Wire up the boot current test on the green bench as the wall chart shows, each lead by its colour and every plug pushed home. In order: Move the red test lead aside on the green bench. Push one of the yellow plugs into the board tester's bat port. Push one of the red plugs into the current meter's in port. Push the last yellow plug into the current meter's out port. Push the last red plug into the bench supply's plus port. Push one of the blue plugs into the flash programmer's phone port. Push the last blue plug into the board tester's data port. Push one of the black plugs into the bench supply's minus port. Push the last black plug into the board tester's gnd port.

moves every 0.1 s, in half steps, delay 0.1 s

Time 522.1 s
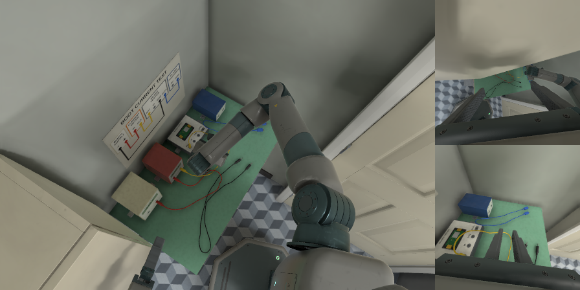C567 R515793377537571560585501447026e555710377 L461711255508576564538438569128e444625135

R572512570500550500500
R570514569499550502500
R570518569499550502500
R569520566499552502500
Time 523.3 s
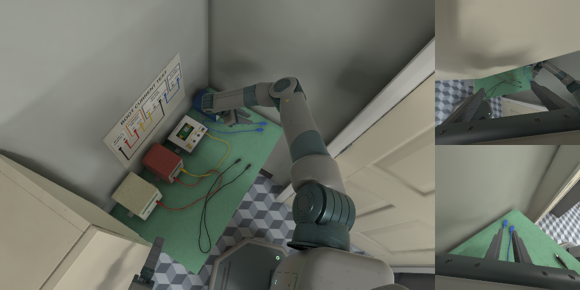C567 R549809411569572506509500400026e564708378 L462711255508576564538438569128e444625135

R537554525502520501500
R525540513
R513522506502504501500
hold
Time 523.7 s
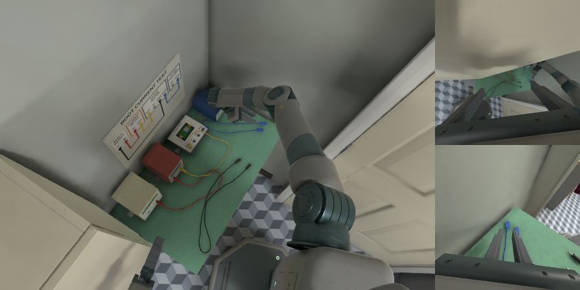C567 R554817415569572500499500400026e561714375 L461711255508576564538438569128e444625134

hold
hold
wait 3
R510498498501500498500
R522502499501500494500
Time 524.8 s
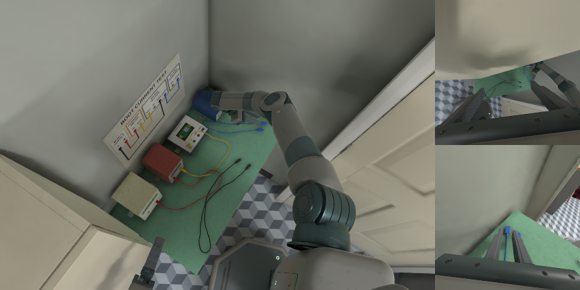C567 R563821415576565499499500400026e557721372 L462711255508576564538438569128e444625135

R531526499500498491500
R517518497
hold
hold
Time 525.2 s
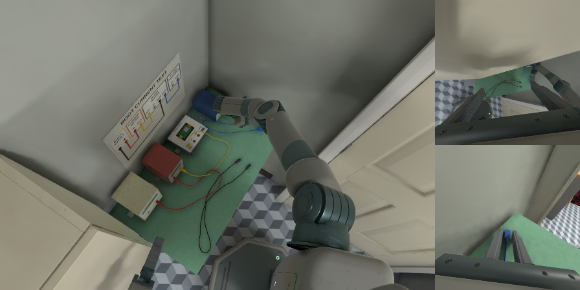C567 R566826415579562500500500400026e554725369 L462711255508576564538438569128e444625135

R503498499
R503498499500500500474
hold
hold
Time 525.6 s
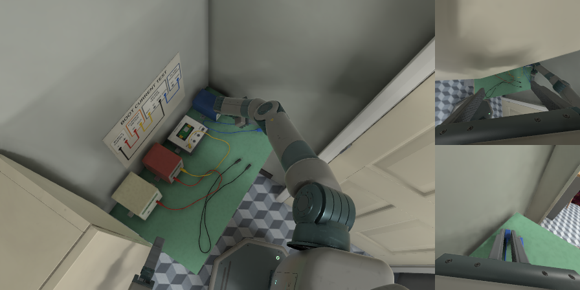C567 R567826415579562500500500400015e554725368 L462711255508576564538438569128e444625135

hold
R500496496
R500492496
R502488496
R501476498
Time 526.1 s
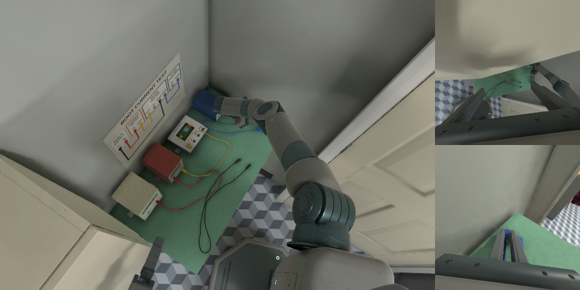C567 R566826415579561500500500400015e554725368 L462711255508576564538438569128e444625135

R500466500502496501500
R497460503502482501500
R493462506500468500500
R492466507500456500500
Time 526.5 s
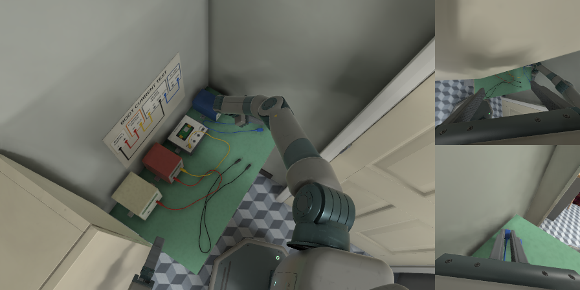C567 R566821416579562503503500400015e559721372 L461711255508576564538438569128e444625135

R490472508500452500500
R488474508500450500500
R485478509498450499500
R482478510500448500500
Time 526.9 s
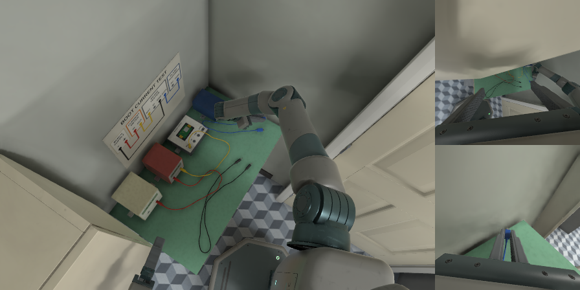C567 R564817417575562523529501404015e566713376 L462711255508576564538438569128e444625135

R481480509500448500500
R476482509500448500500
R476484509500450500500
R472486509500450500500
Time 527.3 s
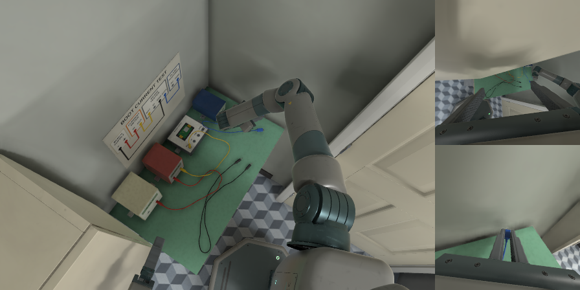C567 R561814419565562544556500417015e571707379 L462711255508576564538438569128e444625135

R472488509500450500500
R470490508500448500500
R470492508500448500500
R468494507500448500500
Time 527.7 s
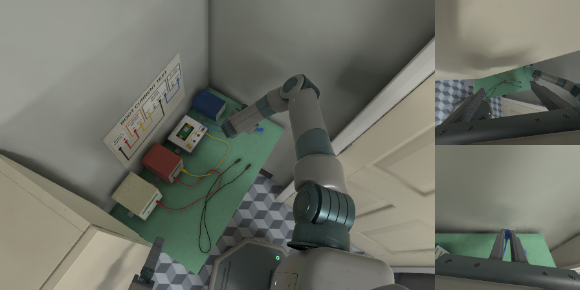C567 R556812421550561561577500437015e574703380 L462711255508576564538438569128e444625135

R466498507500448500500
R466498507500448500500
R467500505500448500500
R467502505499448502500
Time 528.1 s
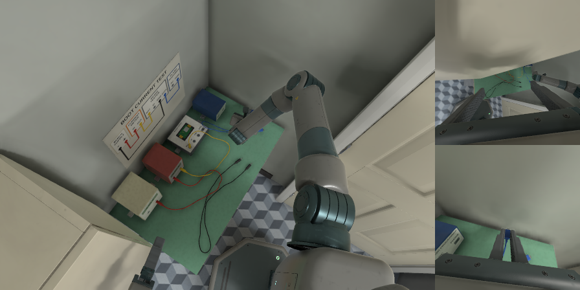C567 R550812423530561573593500462015e577699381 L462711255508576564538438569128e444625135

R467502505499448502500
R467502505499448502500
R468504503500448500500
R468506503500448500500
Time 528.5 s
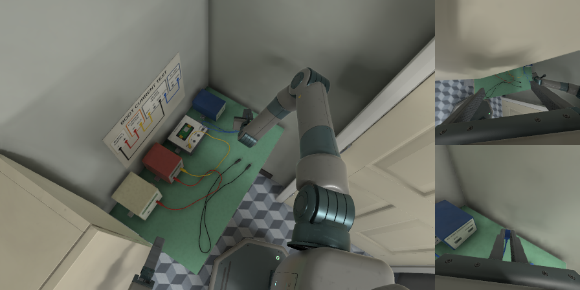C567 R544813424504562579600500495015e581696381 L462711255508576564538438569128e444625135

R469506501500448500500
R469506501500448500500
R469506501500448500500
R470508499500448500500
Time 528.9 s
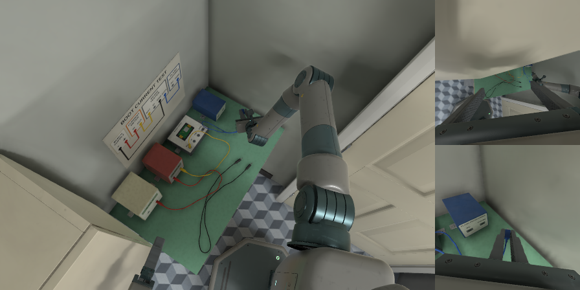C567 R539814425484562577598500521015e582694381 L462711255508576564538438569128e444625135

R471508500502448501500
R471508500501450503500
R472508498499450502500
R472508498500448500500
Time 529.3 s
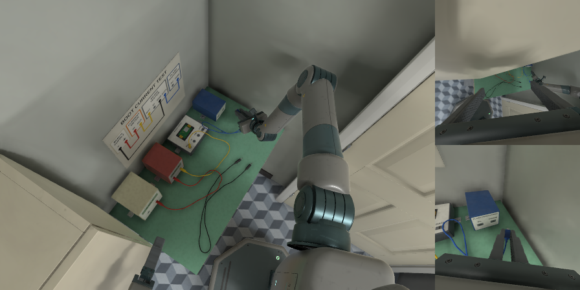C567 R534816425462561569588500548015e584693381 L462711255508576564538438569128e444625135

R472508498500448500500
R475508497500448500500
R475508497500450500500
R472508503500460500500e490516498
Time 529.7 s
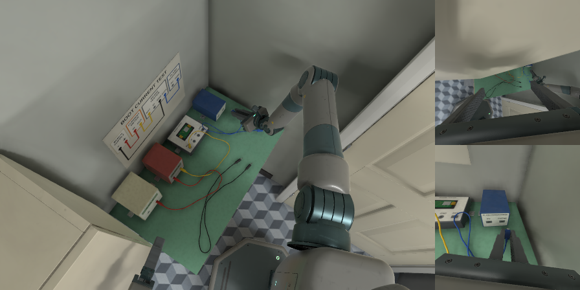C567 R529817426443561555570500572015e585693381 L462711255508576564538438569128e444625135

R473510507501470498500
R474506508
R480502506
R490500502500498500500
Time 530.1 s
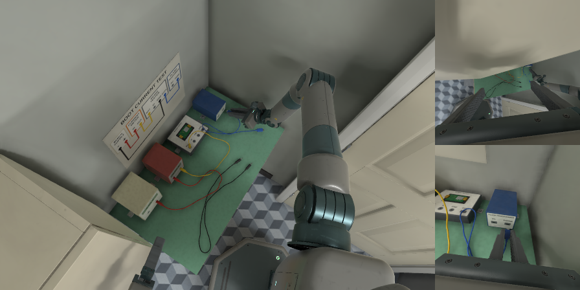C567 R524820427434562543554500584015e583696381 L462711255508576564538438569128e444625134

hold
R500496500
hold
hold
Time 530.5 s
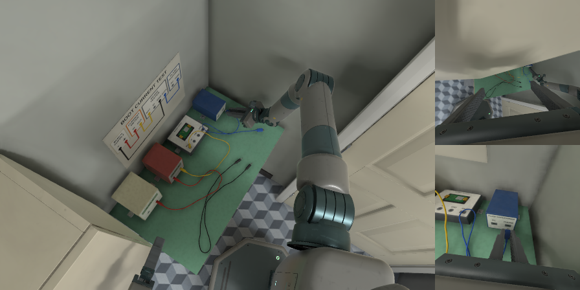C567 R523820427434561542554500584015e583696381 L462711255508576564538438569128e444625134

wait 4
R496498500503498503500
R493498501504496506500
R489500504504496506500
R489498504502498505500
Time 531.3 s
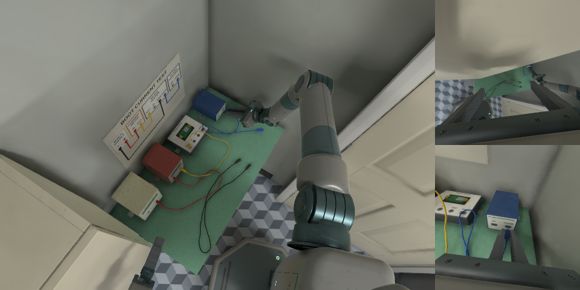C567 R522820428431559542553500585015e583698380 L462711255508576564538438569128e444625134

R489498506
R487498505
R485496509
R482496510
